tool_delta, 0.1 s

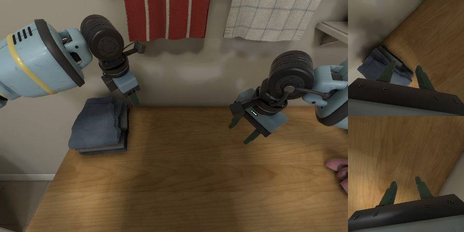R 192 368 303, -13 98 14, -55 -19 81, 49. L -137 328 412, 6 96 26, 60 17 -78, 53. Base. Head 0 45. Camera 521, 0 71 71, 100 0 0

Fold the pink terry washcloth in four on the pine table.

R502501500501500510500 L508507503499501510500
